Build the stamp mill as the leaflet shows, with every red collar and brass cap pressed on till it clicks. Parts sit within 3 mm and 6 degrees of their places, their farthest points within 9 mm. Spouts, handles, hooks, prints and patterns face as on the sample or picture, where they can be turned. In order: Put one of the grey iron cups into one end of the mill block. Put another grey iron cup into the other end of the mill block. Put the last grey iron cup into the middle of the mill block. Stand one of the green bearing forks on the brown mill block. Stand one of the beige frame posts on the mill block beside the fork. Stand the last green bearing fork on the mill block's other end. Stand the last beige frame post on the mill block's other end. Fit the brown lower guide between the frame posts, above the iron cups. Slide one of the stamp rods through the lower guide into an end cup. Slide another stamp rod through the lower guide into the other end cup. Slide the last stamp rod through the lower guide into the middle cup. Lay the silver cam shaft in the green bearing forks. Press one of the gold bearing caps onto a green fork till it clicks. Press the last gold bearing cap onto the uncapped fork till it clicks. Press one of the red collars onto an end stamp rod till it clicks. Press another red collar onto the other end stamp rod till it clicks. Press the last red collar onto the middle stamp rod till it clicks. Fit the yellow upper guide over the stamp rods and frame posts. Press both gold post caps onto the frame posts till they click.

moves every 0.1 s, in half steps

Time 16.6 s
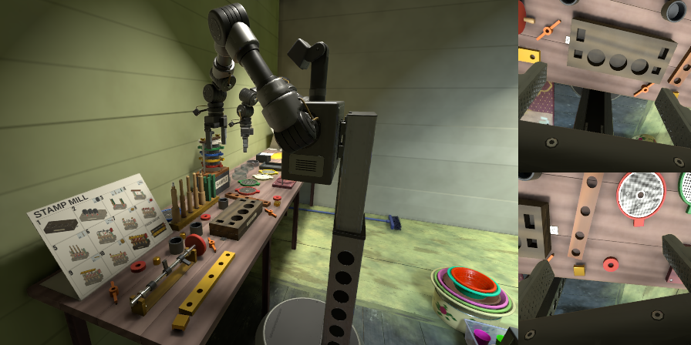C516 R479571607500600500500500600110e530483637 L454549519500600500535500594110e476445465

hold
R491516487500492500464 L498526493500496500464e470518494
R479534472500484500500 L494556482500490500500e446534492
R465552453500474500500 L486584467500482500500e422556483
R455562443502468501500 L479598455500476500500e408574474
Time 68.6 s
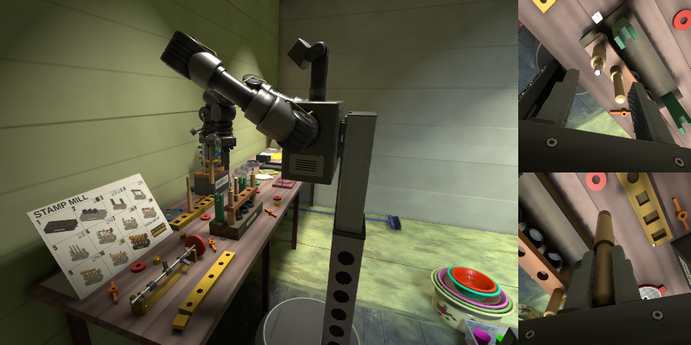C516 R443570548499600500421499562015e489483587 L463566494500600500466500594050e447470440

R601450487501512498500e539450541 L443490417500498500500
R603456488501514498500e537462541 L443498417
R604462488499514498500e535468538 L441506418
R605474486499512498500e531476533 L440518420
R605488486501512498500e524482527 L444528423
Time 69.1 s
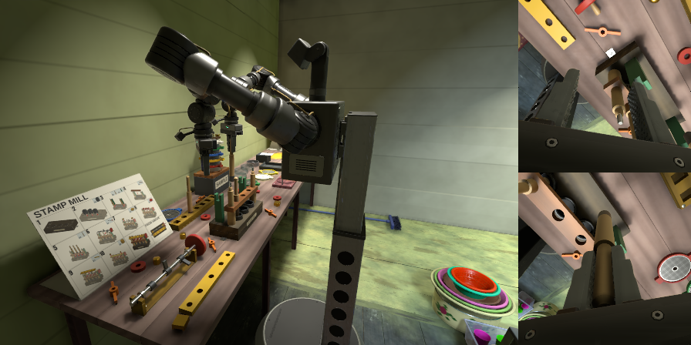C516 R469560545499600500429499570015e499473597 L448566473500600500465500594050e447475415

R598512489501512498500e511498520 L451542433
R584530489499510498500e499512512 L462550449
R558540493499508498500 L475548469
R528536497501506498500 L487536486
R510524501 L495520497
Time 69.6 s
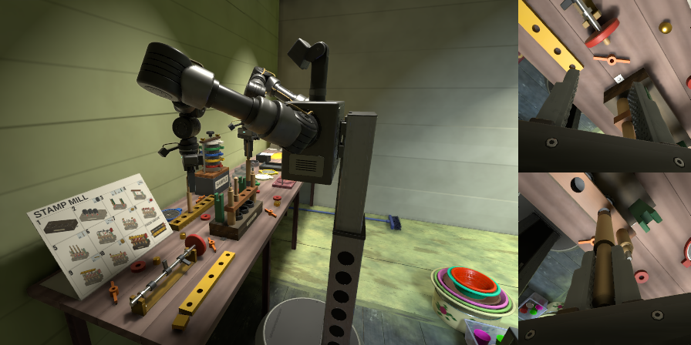C516 R487566543499600501435499576015e498476599 L440577461500600500465500594050e446485405

hold
hold
hold
L502498501
hold
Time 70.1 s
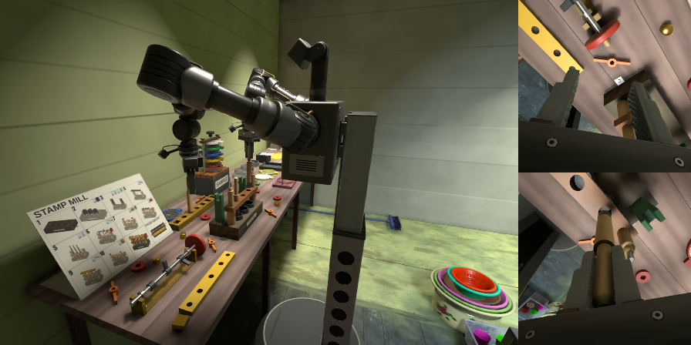C516 R487567543500600501435499576015e498476599 L440578461500600500465500594050e446485405

R498500501
hold
L499498502
hold
hold
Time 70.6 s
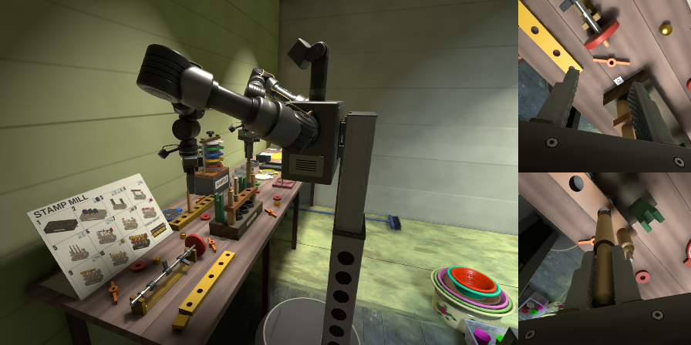C516 R487567543500600501435499576015e498476599 L439578462500600500465500594050e446485405

R498510499
R498522499498502499500
R500528500
R499530502
R499544502
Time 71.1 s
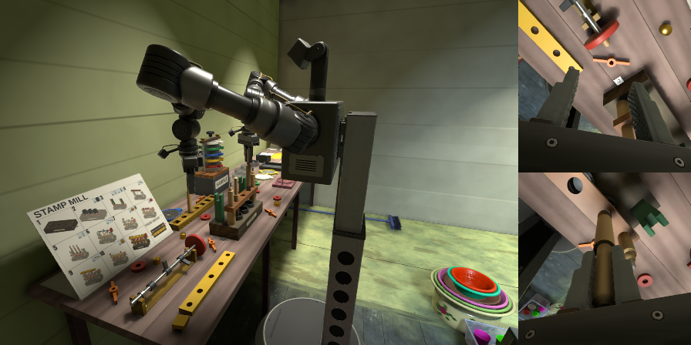C516 R486573543500600500436500577015e495481599 L439578462500600500465500594050e446485405

R500562500
R500574500
R500574500e473556491
R500570500e478552490
R502560501
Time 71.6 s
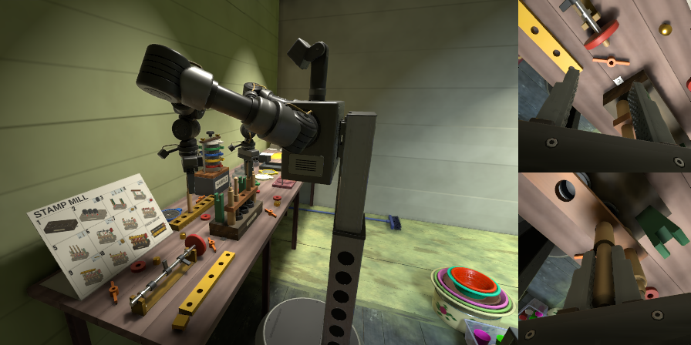C516 R486591543500600500436500577015e489495598 L439578462500600500465500594050e445485405

R502542501
R502528501500500500513
R500512500
hold
hold
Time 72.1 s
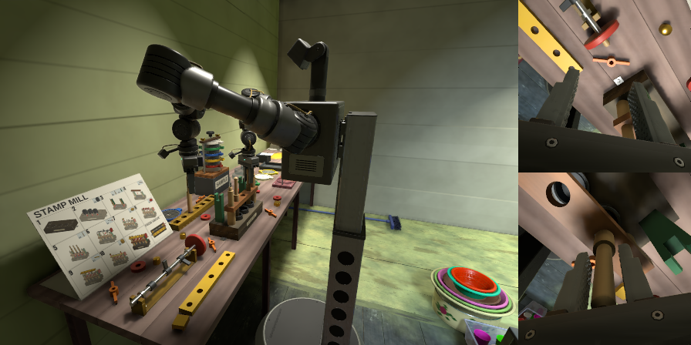C516 R486597543500600500436500577028e487501597 L439578462500600500465500594050e446485405

hold
hold
hold
hold
hold
